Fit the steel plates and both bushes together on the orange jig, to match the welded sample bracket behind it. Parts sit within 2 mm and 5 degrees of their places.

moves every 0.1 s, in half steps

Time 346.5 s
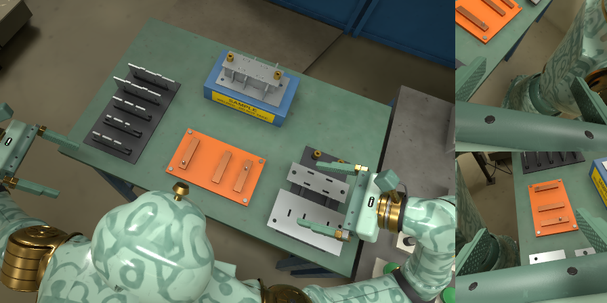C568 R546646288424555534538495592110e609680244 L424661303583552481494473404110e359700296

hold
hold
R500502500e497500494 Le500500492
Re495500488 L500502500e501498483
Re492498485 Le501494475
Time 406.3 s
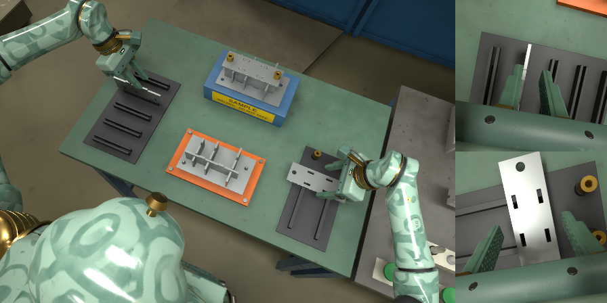C568 R576702311461591516539501592076e598663231 L448689378540590483461500408023e378634333

L481530520
L494524505
L500510500
hold
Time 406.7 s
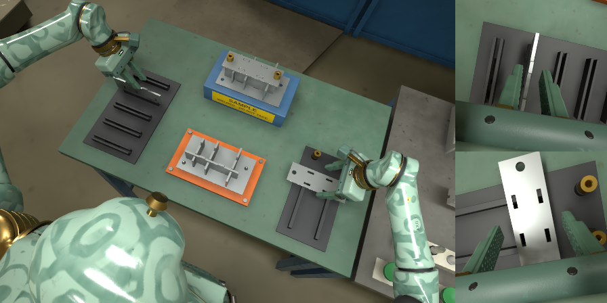C568 R576703311461591516539501592076e597663231 L447693380540590483461500408023e378636334

hold
hold
L497514500
L497528500500498500500
L497534500
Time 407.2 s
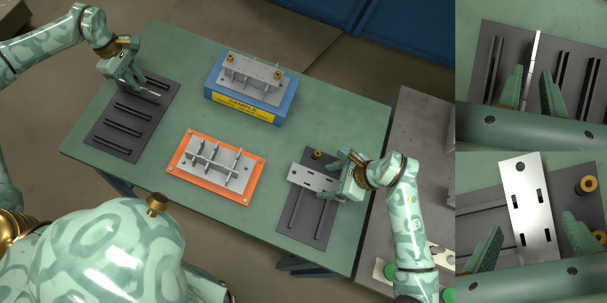C568 R576703311461591516539501592076e597663231 L446696380540590483462500408023e378637334

L500532500
L500526500
L500522500
hold
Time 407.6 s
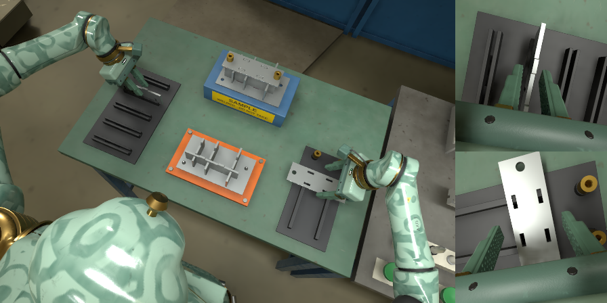C568 R576702311461591516539501592076e597663231 L446703380540590484462500408023e379640334

hold
hold
L499500499500500500477
hold
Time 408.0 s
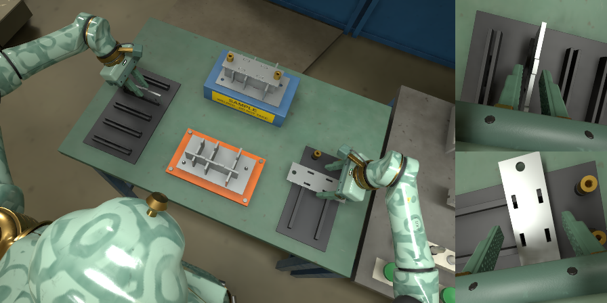C568 R576702311461591516539501592076e597663231 L446703380540590484462500408011e379641334

hold
hold
L500484500
L500460500
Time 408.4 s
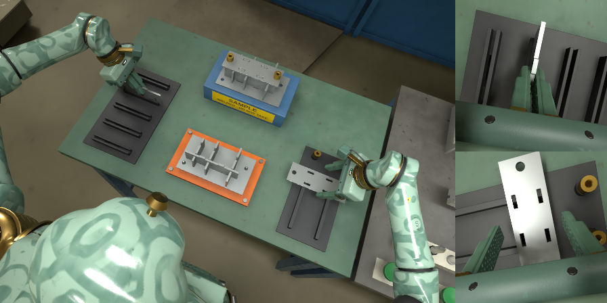C568 R576703311461591516539501592076e597663231 L446702380540590483462500408005e379640334

L502432496
L503414494e497454497
L517416480e495460494
L539434457e495472494
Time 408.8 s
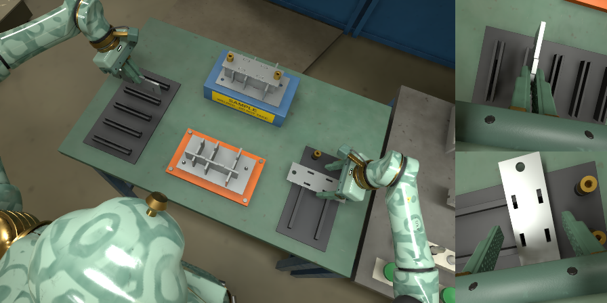C568 R576702311461591516539501592076e597663231 L448686378540590484462500407005e378632333

L557458438
L566478427500502500500
L569490424
L572494424
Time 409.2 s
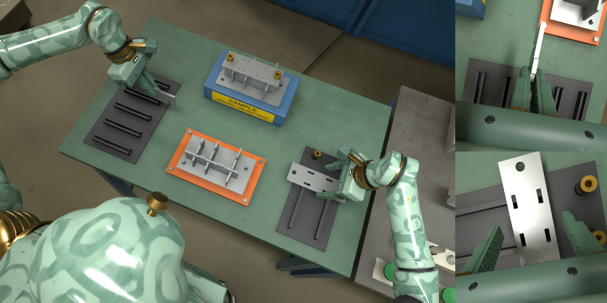C568 R576703311461591516539501592076e598663231 L462681364540590484462500408005e379630334

L573494426500500500500
L577494427
L580494430
L581496435
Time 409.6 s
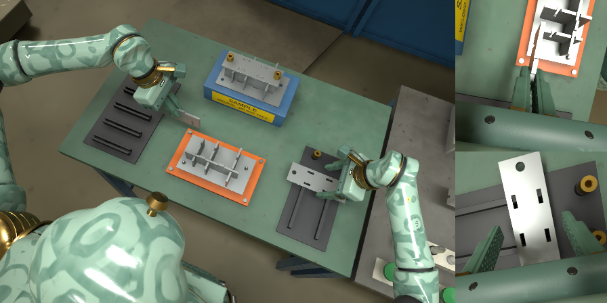C568 R576703311461591516539501592076e598663231 L479680348540590484462501408005e388629337

L584496438
L585498439e576490515
L582498445
L578498449
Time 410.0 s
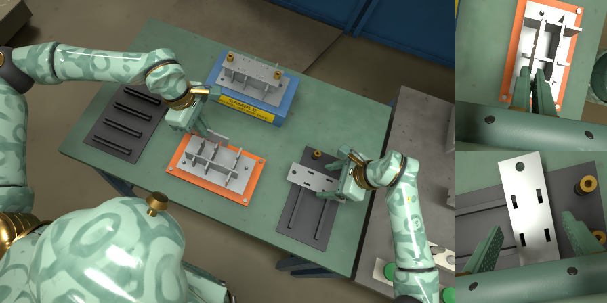C568 R576702311461591516539501592076e597663231 L498680335540590484462501408005e404628340

L560504459
L535514476
L516516491
hold
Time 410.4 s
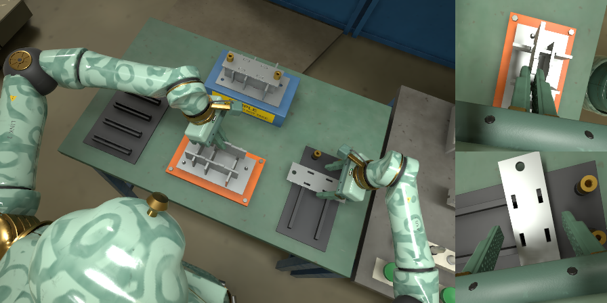C568 R576703311461591516539501592076e597663231 L507682329540590484462501408005e413629341

hold
hold
L497508497
L497518497501500499500
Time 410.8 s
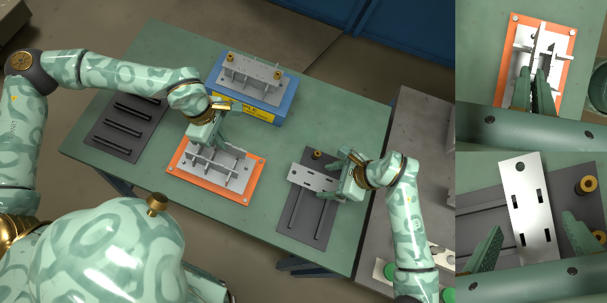C568 R576702311461591516539501592076e597663231 L507684329540590484462501408005e413630341

L497524500
L497526500
L499526499
L499526499
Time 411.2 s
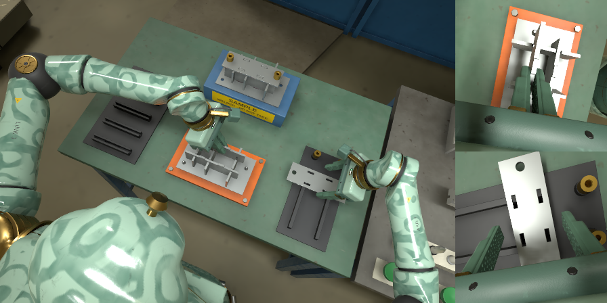C568 R576703311461591516539501592076e597663231 L507690329541590484462501408005e412633341

L500522500
L499518499
L499520499
L497524500
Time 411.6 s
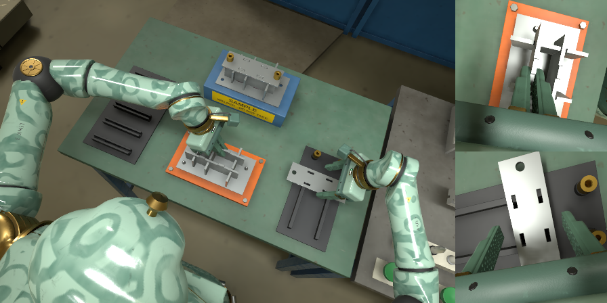C568 R576703311461591516539501592076e597663231 L507695329541590485462501408005e413636341

L500522500
L500516500
L499508499
hold
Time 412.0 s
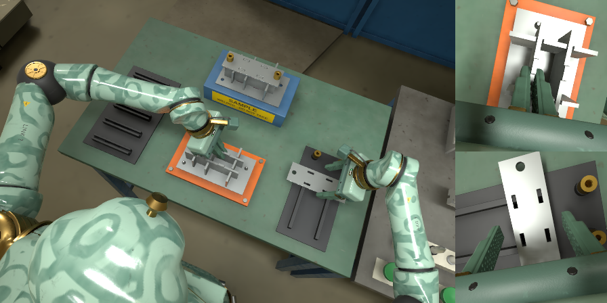C568 R576702311461591516539501592076e597663231 L507699329541590485462502408005e413639341

L497498500500500500500
hold
L500500500500500500512
hold
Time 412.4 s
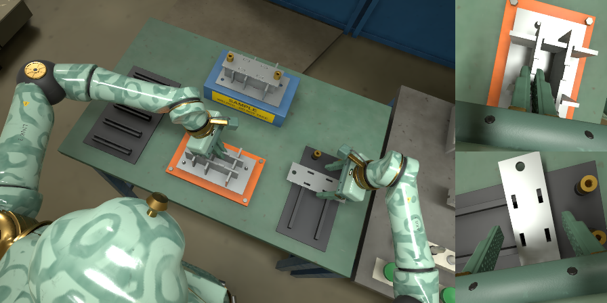C568 R576703311461591516539501592076e597663231 L507699329541590484462501408007e413639341

hold
hold
L499496499
L499476499
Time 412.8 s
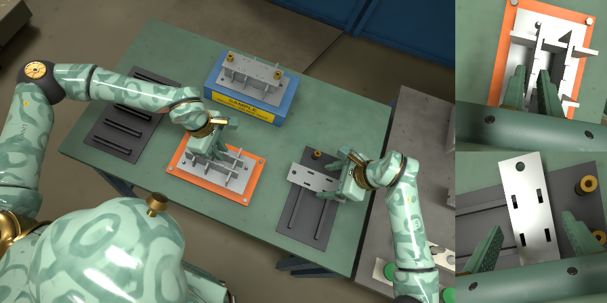C568 R576703311461591516539501592076e597663231 L507699329541590484462501408017e413639341

L496452498
L481440503
L463438510
L437454517
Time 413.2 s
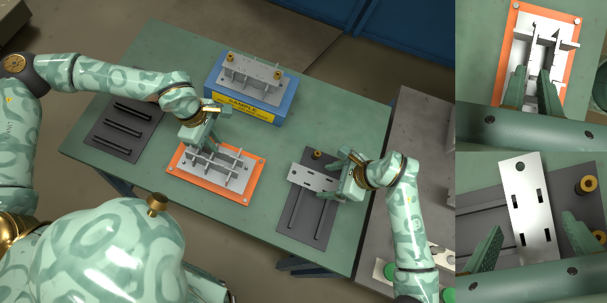C568 R576703311460590516539501592076e597663231 L501686331541590485462502408017e408632341

L418474523
L407486525
L405486527
L405486527e411490470
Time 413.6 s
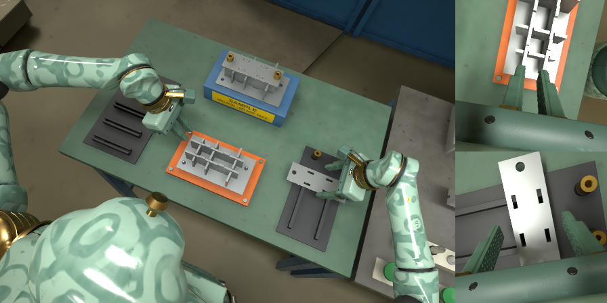C568 R576703311460590516539501592076e597663231 L481682337542590485462502408017e388631337

L407486525
L405486527
L407486525
L414488524
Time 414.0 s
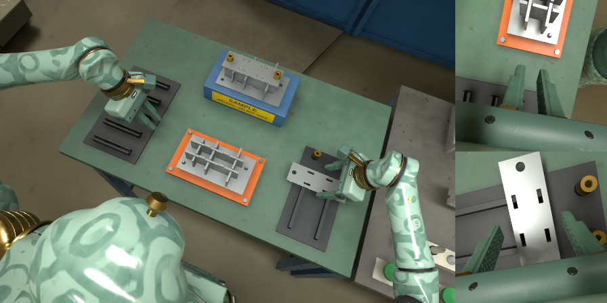C568 R576702311460590516539501592076e598663231 L460679342542590485462502408017e371630329

L424490520
L444492516
L463494510
L481498506
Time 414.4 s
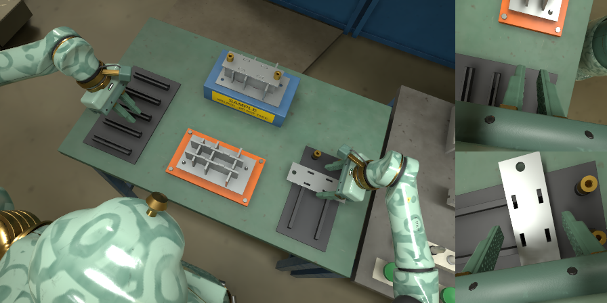C568 R576702311461590516539501592076e598663231 L450678345541590484462501408017e362631323

L494500503
hold
hold
R500512500
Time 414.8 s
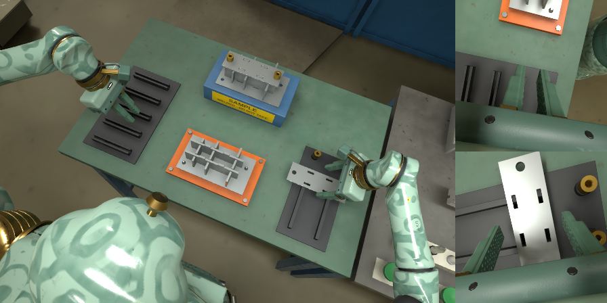C568 R576703311461591516539501592076e598663231 L449678345541590484462501408017e362631323

R500524500
R501526499
R501520499
R499510499
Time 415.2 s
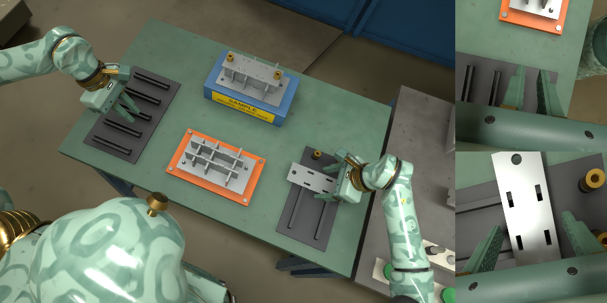C568 R576708311460590516538501592076e597665230 L449678345541590484462501408017e362631323

hold
hold
R501498499501500499460
R501500499501500499460
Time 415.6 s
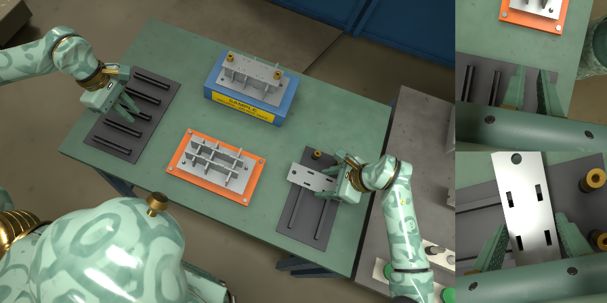C568 R576708311461591516538500592057e597665230 L449678346541590484462501408017e362631323

R499500499500500500460
R499500499500500500490
R499496499500500500490
R499474499500500500490
R496448501
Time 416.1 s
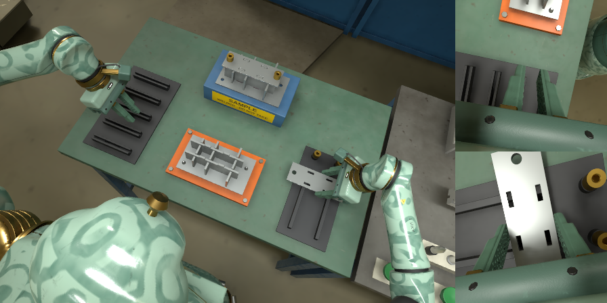C568 R576706311461591516539500592058e597664230 L450678346541590484462501408017e362631323

R474430504
R449430509
R424450515
R409474515 L499500499
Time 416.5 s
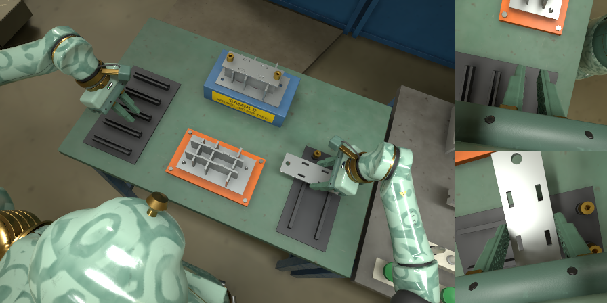C568 R566693313462591516539500592058e597661235 L449678346541590484462501408017e362631323

R399484516
R399488516
R399488516e470524554
R399488516
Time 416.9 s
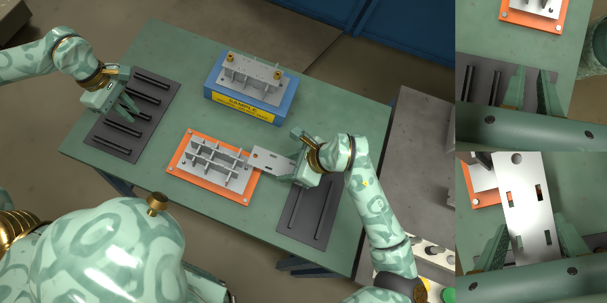C568 R544691317462591516539500592058e592665246 L449678345541590484462501408017e362631323

R399488516
R400488518501500501500
R399486516
R400488515
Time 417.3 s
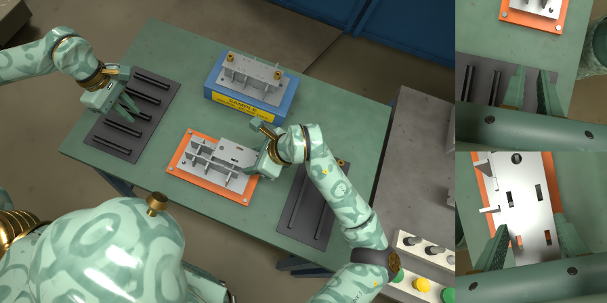C568 R521689321462591516539500592058e584667259 L449678345541590484462501408017e362631323

R407488514e448510558
R420492513
R446504509
R473514503
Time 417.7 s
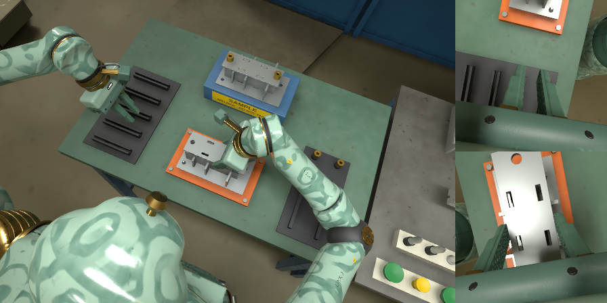C568 R504689324462591516539500592058e574669270 L449678346541590484462501408017e362631323

R490512501
R497502500
hold
hold
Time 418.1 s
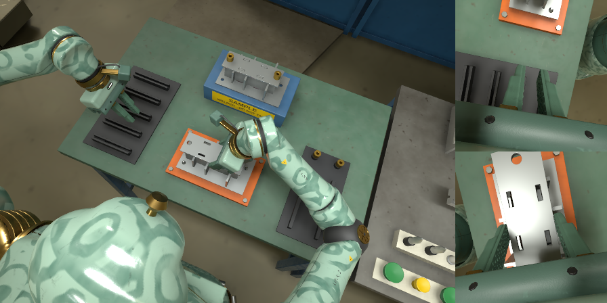C568 R503691324461591516539500592058e573670270 L449678345541590484462501408017e362631323

R503502497
R502508496
R500510497
R500508497
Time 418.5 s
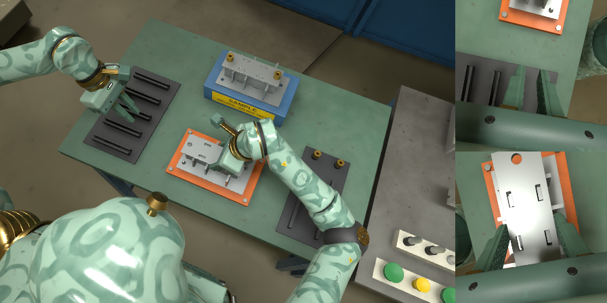C568 R503693324461591516539500592058e573671269 L449678345541590484462501408017e362631323

R501506499
R500506500
hold
hold
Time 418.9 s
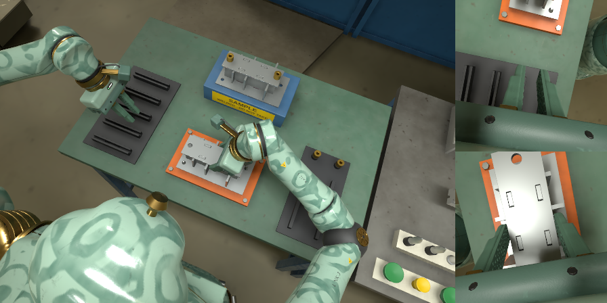C568 R503694324461591516539500592058e573672269 L449678345541590484462501408017e362631323

R499500499501500499512
hold
hold
hold
R501498499
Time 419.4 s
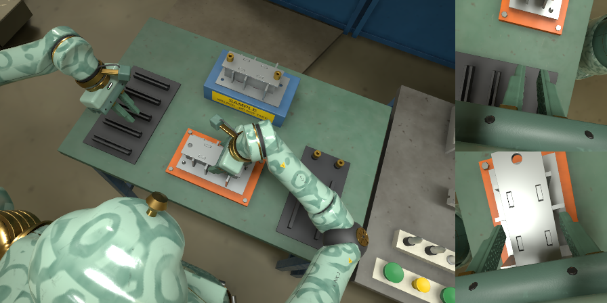C568 R503695324462591517539499592070e573672269 L449678345541590484462501408017e362631323

R501482499
R499466499
R499456499
R499454499
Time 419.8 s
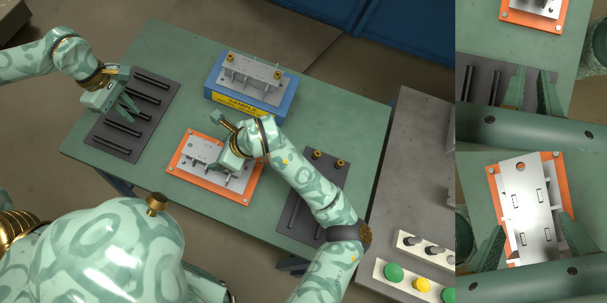C568 R503687324462591517539499592070e573668271 L449678345541590484462501408017e362631323

R500460500
R500472500
hold
hold
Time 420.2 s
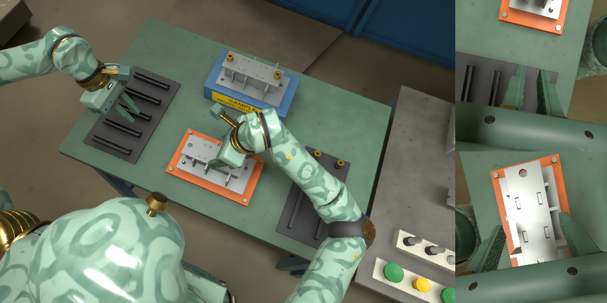C568 R503682324462591517539499592070e573664273 L449678345541590484462501408017e362631323

R500498497
hold
R503496500
R511488501500506500500
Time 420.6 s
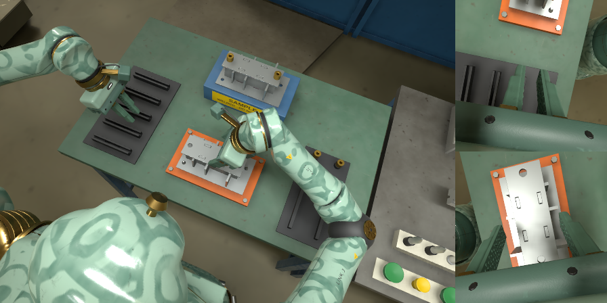C568 R504682324462591517539499592070e574664272 L449678345541590484462501408017e362631323

R525480501501514501500
R548492505501526501500e521506476
R569508510500534500500e529516463
R577516511500538500500
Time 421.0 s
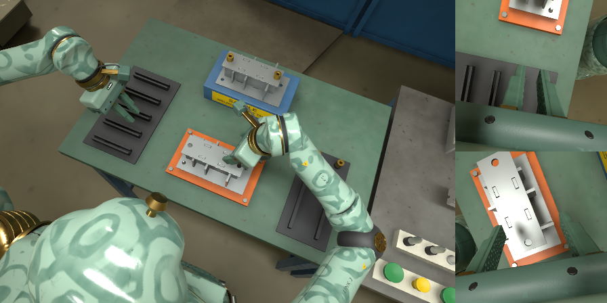C568 R516681326466591525558499582070e578665267 L449678345541590484462501408017e362631323

R577518511500538500500
R577518511500538500500
R577518511500538500500
R580516511501538499500
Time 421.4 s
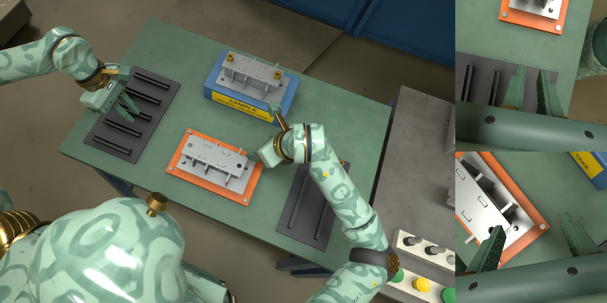C568 R533685328474590534579500562070e585667258 L449678345541590484462501408017e362631323

R579516509501538499500
R579518509501538499500e523498463
R579518509500538500500
R579518509500538500500
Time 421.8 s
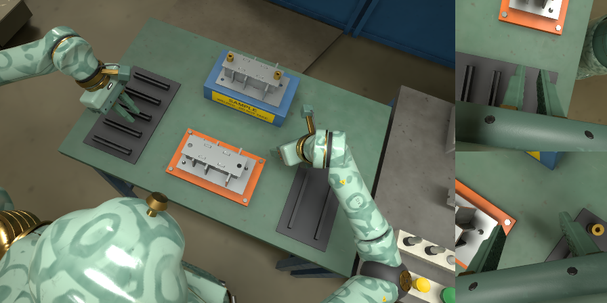C568 R550689331485590540593499536070e589668250 L449678345541590484462501408017e362631323

R579518509501538499485
R579516509501538499500e515492472
R576516507501536501484e518482475
R573518506501534501500e512490481
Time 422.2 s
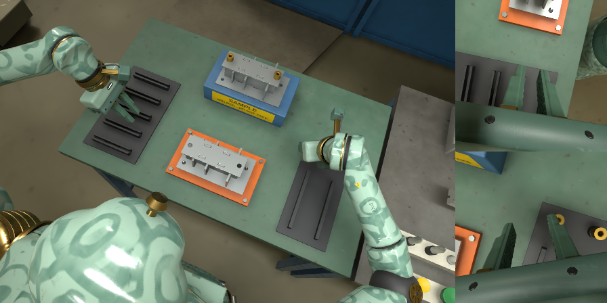C568 R568694333496590544600500509042e592666244 L449678345541590484462501408017e362631323

R565522506500532500500
R541528503501520499500
R517532501501508499500
R504520499
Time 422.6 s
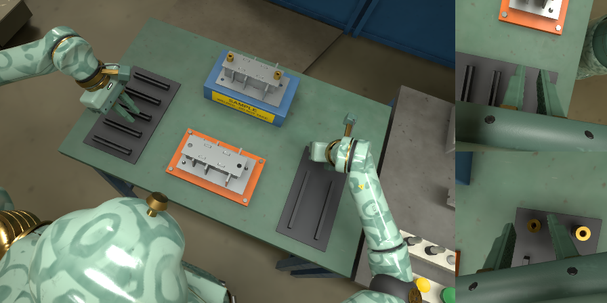C568 R575700334502590544600500496042e593668242 L449678345541590484462501408017e362631323

hold
R499500499
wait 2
R500498500
R500506500
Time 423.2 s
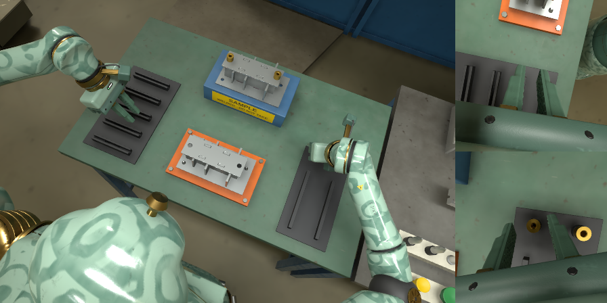C568 R575700334502590544600500496042e592668242 L449678345541590484462501408017e362631323

R501520499
R501530499
R501530499
R500518500500500500500
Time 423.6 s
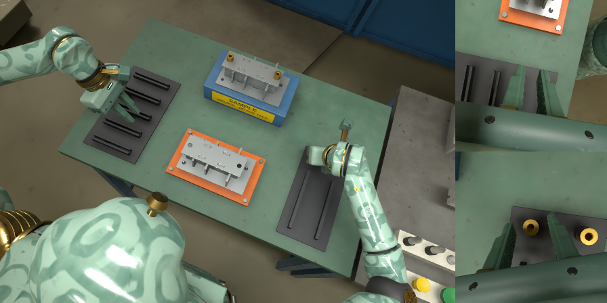C568 R576706334502590544600500496042e592671241 L449678345541590484462501408017e362631323

R499506499
hold
hold
R500500500500500500460
R500500500500500500460
